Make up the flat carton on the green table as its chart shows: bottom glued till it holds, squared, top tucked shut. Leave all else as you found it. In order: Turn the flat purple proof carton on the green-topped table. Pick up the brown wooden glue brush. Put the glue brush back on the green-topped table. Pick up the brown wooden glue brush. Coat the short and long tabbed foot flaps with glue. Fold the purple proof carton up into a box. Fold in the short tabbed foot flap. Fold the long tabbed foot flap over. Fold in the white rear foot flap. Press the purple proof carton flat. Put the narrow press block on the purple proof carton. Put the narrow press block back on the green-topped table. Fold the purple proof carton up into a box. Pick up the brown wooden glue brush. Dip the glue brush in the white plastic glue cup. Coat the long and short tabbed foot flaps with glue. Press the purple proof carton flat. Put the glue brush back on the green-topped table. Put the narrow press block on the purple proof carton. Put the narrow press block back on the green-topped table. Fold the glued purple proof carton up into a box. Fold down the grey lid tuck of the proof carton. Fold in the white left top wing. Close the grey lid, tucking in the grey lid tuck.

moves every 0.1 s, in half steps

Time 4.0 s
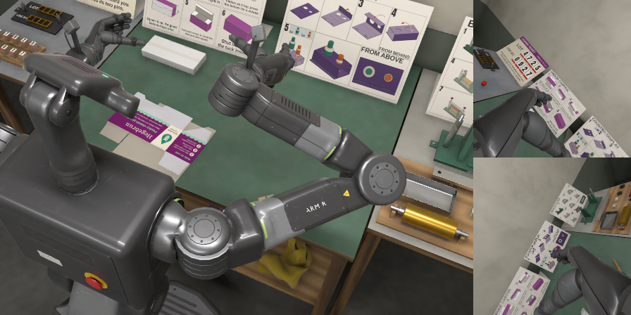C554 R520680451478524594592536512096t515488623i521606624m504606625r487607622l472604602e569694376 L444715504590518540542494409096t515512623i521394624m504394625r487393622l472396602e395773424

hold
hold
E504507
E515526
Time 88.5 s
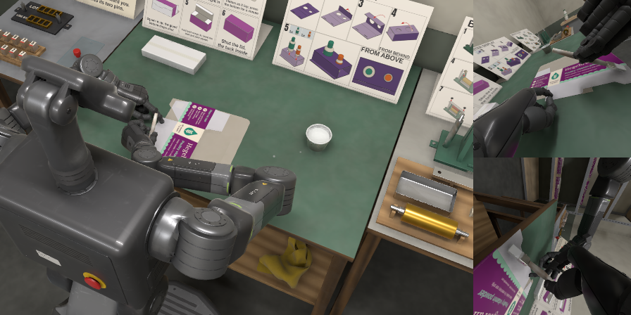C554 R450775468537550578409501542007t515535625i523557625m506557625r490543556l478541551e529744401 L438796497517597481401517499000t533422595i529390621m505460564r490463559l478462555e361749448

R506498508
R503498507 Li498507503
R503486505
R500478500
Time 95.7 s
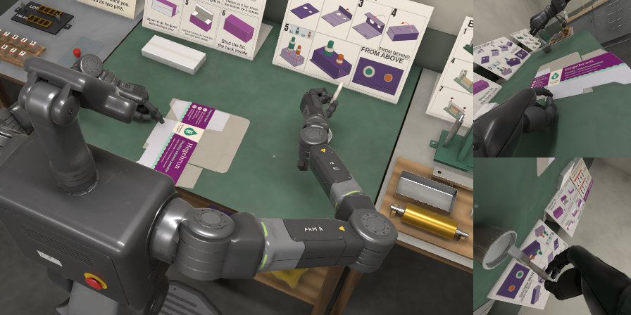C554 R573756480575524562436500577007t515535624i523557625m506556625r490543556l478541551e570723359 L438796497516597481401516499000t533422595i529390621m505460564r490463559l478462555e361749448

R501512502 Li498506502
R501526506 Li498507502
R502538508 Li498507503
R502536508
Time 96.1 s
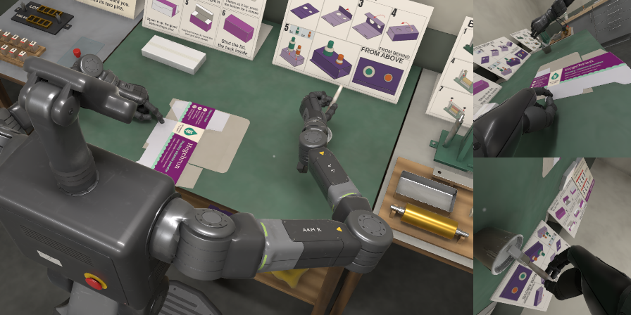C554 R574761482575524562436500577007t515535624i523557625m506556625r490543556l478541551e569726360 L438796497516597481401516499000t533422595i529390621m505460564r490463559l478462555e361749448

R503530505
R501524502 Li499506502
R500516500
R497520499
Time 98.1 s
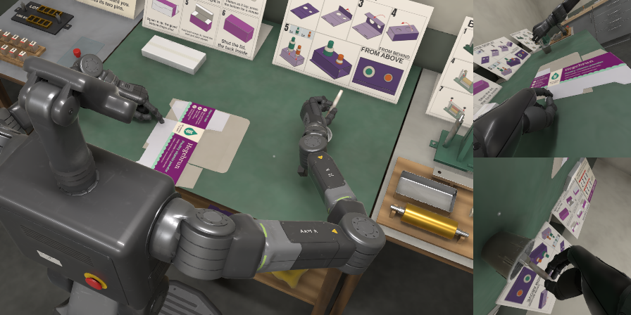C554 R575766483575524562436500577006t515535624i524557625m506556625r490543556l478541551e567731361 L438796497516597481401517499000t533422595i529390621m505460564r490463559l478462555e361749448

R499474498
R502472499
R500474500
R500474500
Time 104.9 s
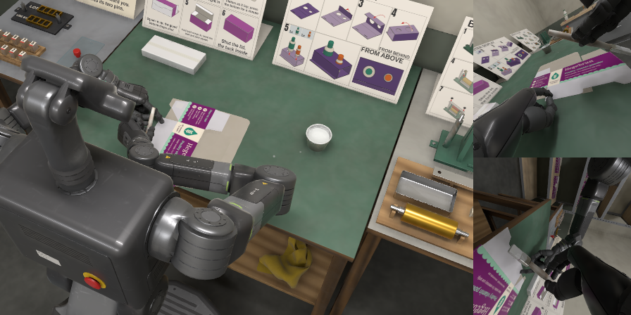C554 R447768465538547580410500543006t514535624i524557625m506556625r490543556l478541551e529744401 L438796497516597480401517499000t533422595i529390621m505460564r490463559l478462555e361749448

R477548498e474522497
R498538501 Li498507502
R503522501
R503510501 Li498508503
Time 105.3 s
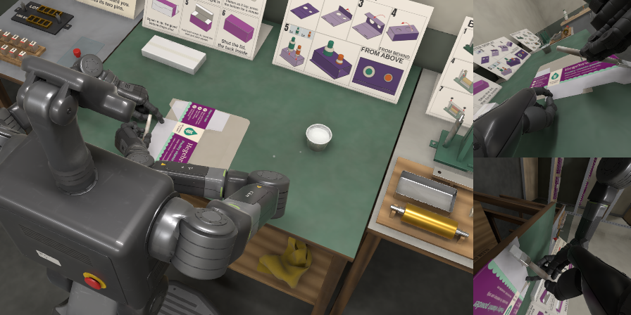C554 R446774465538547580410500543006t514535624i524557625m506556625r490543556l478541551e526748401 L438796497516597481401516499000t533422595i528390620m505460564r490463559l478462555e361749448

R502508499
R503506501
R503506501
R504504505 Li499508503
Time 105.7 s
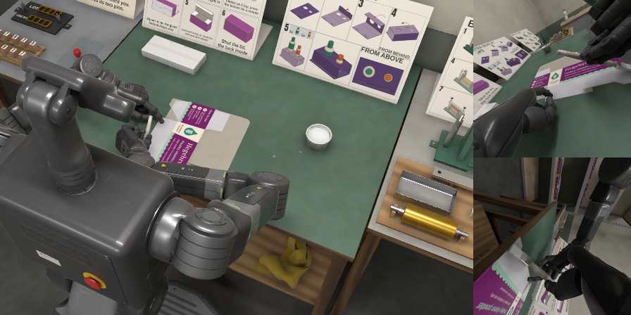C554 R446776466538547580410500543006t514535624i524557625m506556625r490543556l478541551e526748400 L438796497517597481401517499000t533422595i529390621m505460564r490463559l478462555e361749448

R503502505
R504498509
R504498509 Li499507503
R504498509
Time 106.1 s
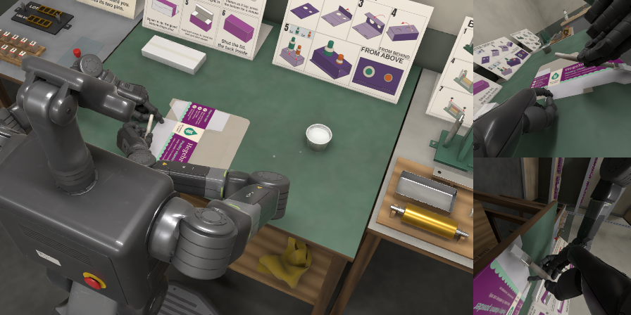C554 R446776467538547580410500543006t514535624i524557625m506556625r490543556l478541551e526748400 L438796497517597481401517498000t533422595i529390622m505460564r490463559l478462555e361749448

R506498508
R506498508
R506500508 Li498506502
R503500507
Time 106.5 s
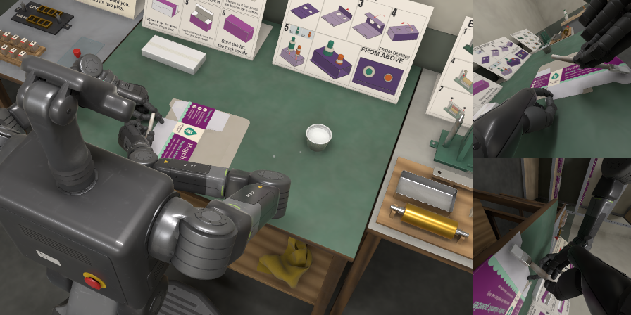C554 R447776469538547580410500543006t514535624i524557625m506556625r490543556l478541551e526747401 L438796497517597481401517498000t533422595i529390622m505460564r490463559l478462555e361749448

R503498507t502508498i499494498m501497498
R504498509
R504498509
R505492506
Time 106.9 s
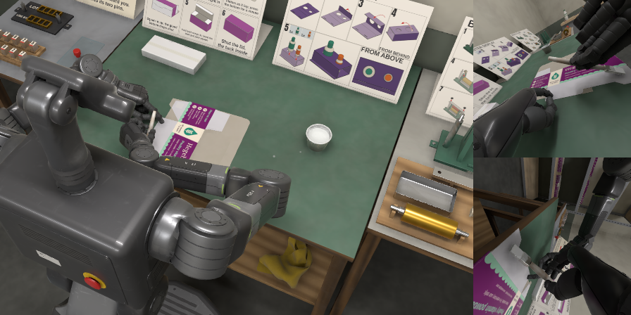C554 R448776471538547580410500543006t514535624i524556625m507556624r490543556l478541551e527747401 L438796497517597481401517499000t533422595i529390622m505460564r490463559l478462555e361749448

R504484505
R504478503
R502480504
R501486502
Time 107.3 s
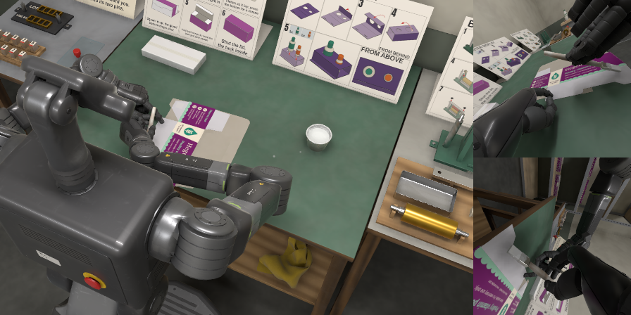C554 R448773472538547580410500543006t515535624i524556625m507556624r490543556l478541551e527745402 L438796497517597481401517499000t533422595i529390622m505460564r490463559l478462555e361749448

hold
Li498506501
R502498499
hold
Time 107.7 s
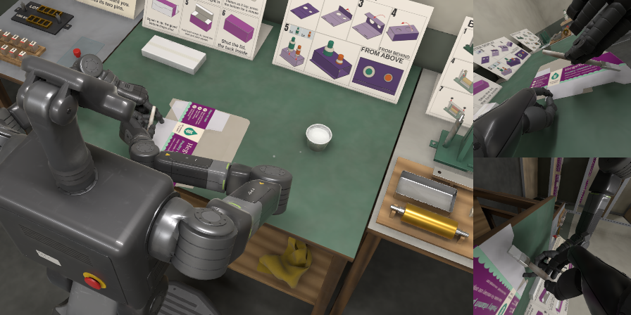C554 R448773472538547580410500543006t515535624i524556625m507556624r490543556l478541551e527745402 L438796497516597480401517499000t533422595i529390621m505460564r490463559l478462555e361749448

hold
Li498508503
R504500498
hold
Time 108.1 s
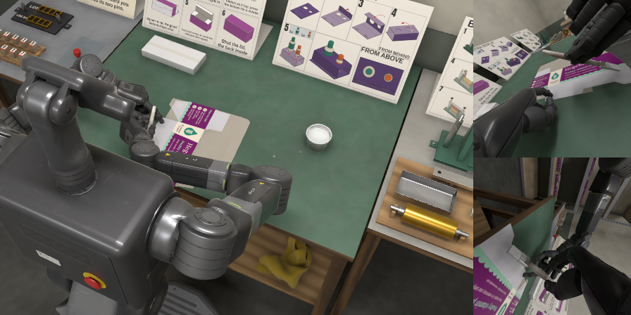C554 R448773472538547580410500543006t515535624i524556625m507556624r490543556l478541551e527745402 L438796497517597481401517499000t533422595i529390621m505460564r490463559l478462555e361749448

Li499507503
R502498499
hold
hold
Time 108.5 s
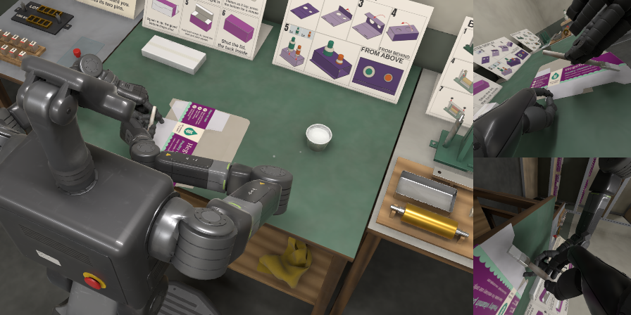C554 R448773472538547580410500543006t515535624i524556625m507556624r490543556l478541551e527745402 L438796497517597481401517499000t533422595i529390622m505460564r490463559l478462555e361749448

hold
hold
Rt503509497m499498499
hold
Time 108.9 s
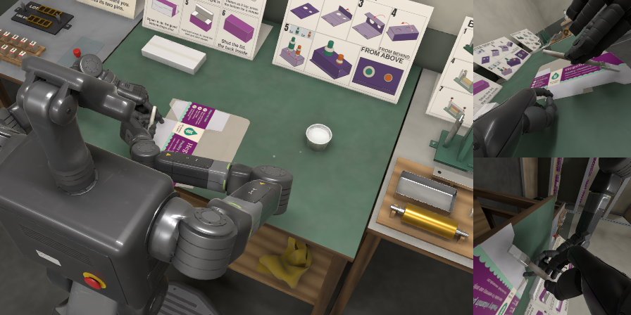C554 R448773472538547580410500543006t515535624i524557625m506556624r490543556l478541551e527745402 L438796497517597481401517498000t533422595i529390622m505460564r490463559l478462555e361749448

hold
R499502489e501498502 L499498498i498506502
R498506481 L503490496
R498508477 L515480495
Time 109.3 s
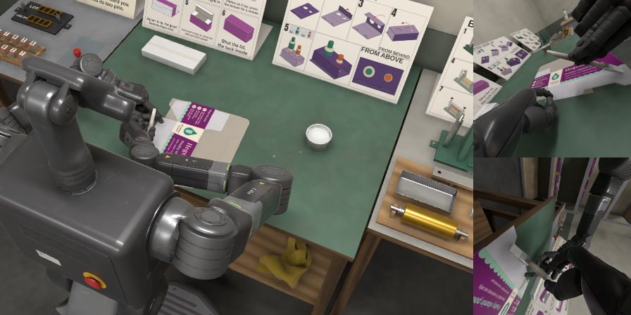C554 R448774470538547580410500543006t515535624i524557625m506555624r490543556l478541551e528745402 L438795497516597480401516499000t533422595i528393623m505460564r490463559l478462555e361749448

R499510479 L535476490
R499506483 L562480486i500500499
L579492480i501496498
L567506483i502495498
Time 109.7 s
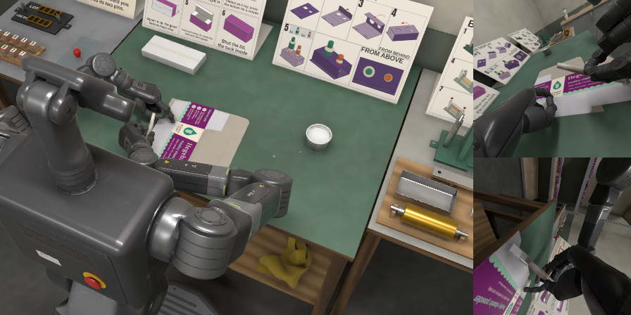C554 R448775468538547580410500543006t515535624i524557625m506555624r490543556l478541551e527747401 L450793494515597480401515499000t533422595i528393622m505460564r490463559l478462555e366749450

R502498499 L541514489i501496499
L514514498
L500510500i500499500
L494508501
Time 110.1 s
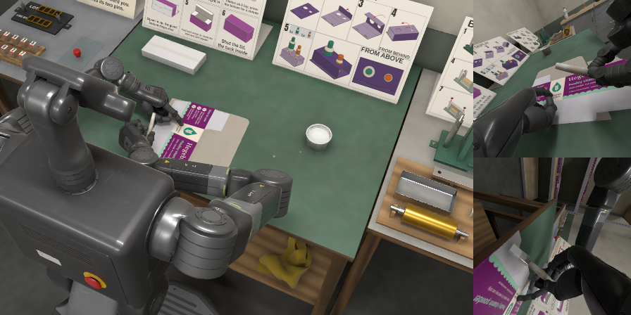C554 R448775468538547580410500543006t515535624i524557625m506555624r490543556l478541551e527747401 L453796494515597480401515499000t533422595i529389621m505460564r490463559l478462555e370751450

Rt501508498i498493498m500498500 L491508500
hold
L497504499i499503501
Li499505502
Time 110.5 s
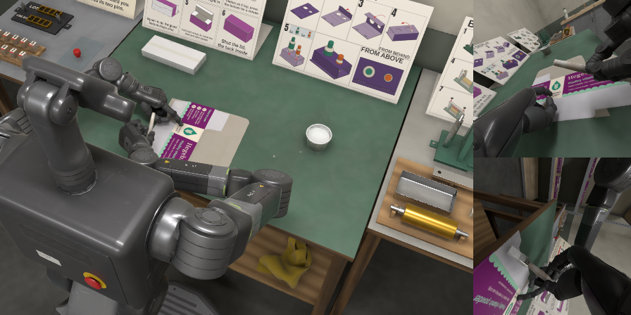C554 R448775468538547580410500543006t515535624i523556625m506555625r490543556l478541551e527747401 L452796494516597480401516499000t533422595i530386620m505460564r490463559l478462555e369751450

hold
Li498506502
R501500497 Li498507503
R501502497
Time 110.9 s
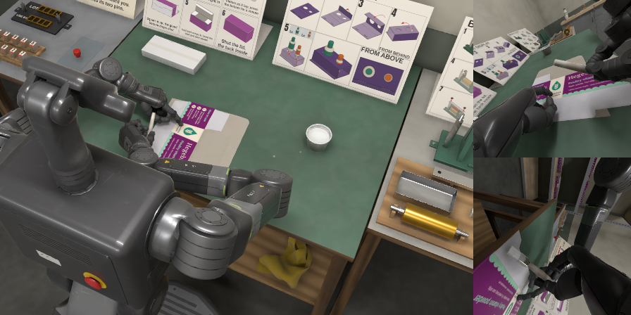C554 R448775468538547580410500543006t515535624i523556625m506555625r490543556l478541551e527747401 L452796494516597480401516499000t533422595i530387620m505460564r490463559l478462555e369751450

R501506497
R502506499 Li497508503
R502506499
R502504499 Li497509503
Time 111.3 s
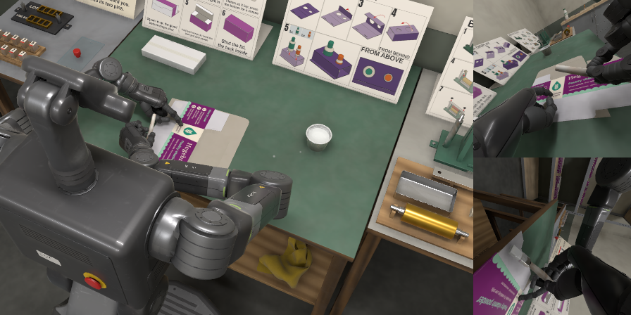C554 R448776468538547580410500543006t514535624i523556625m506555625r490543556l478541551e527747400 L452796494516597480401516499000t533422595i529388620m505460564r490463559l478462555e369751450

R501504497
Li497509503
R499502498 Li497509503
R498500501
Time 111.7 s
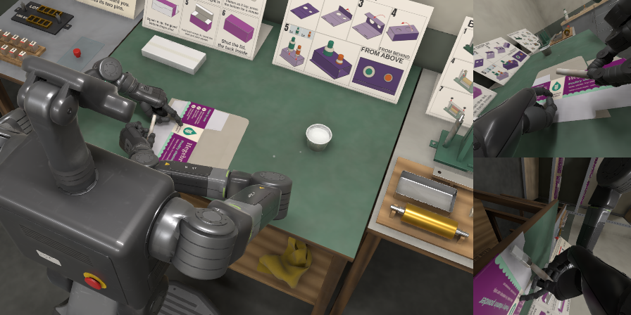C554 R448777468538547580410500543006t514535624i523556625m506555625r490543556l478541551e527748400 L452796494516597480401516499000t533422595i529389621m505460564r490463559l478462555e369751450

R496500502 Li497510503
R495498503
R494498501
R494498501
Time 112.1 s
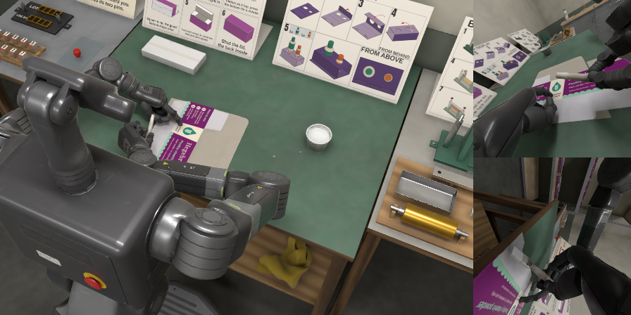C554 R446777468538547580410500543005t514535624i523556625m506555625r490543556l478541551e526748400 L452796494516597480401516499000t533422595i529390621m505460564r490463559l478462555e369751450

R494498501 Li498509503
R495498503
hold
R503500501
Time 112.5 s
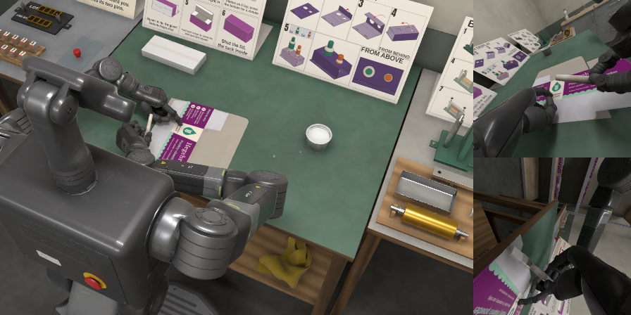C554 R445777469538547580410500543005t514535624i523556625m506555625r490543556l478541551e525748401 L452796494516597480401516499000t533422595i529390621m505460564r490463559l478462555e369751450

R508500498
R510500498 Li498509504
R509498496
R507498497
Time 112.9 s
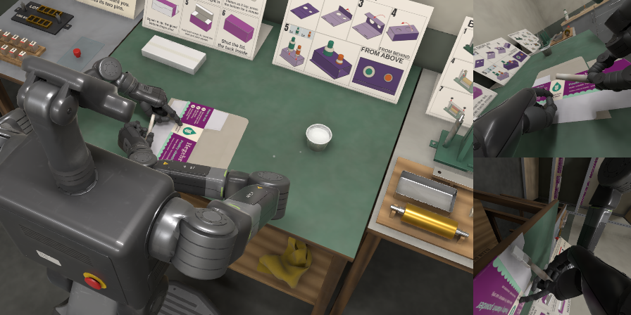C554 R447777468538547580410500543005t514535624i523556625m506555625r490543556l478541551e526748400 L452796494517597480401517499000t533422595i529390622m505460564r490463559l478462555e369751450

R508498498 Li498508503
R508498498
hold
R502498499 Li498507502
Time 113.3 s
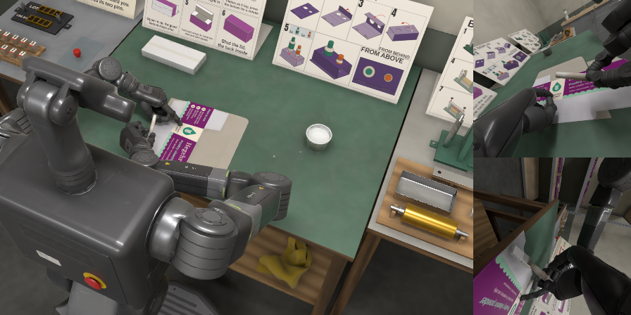C554 R448777468538547580410500543005t514535624i523556625m506555625r490543556l478541551e527748400 L452796494517597480401517499000t533422595i529390622m505460564r490463559l478462555e369751450

R496498502
R495498503 Li498508502
R495498503 Li498507502
R496500502
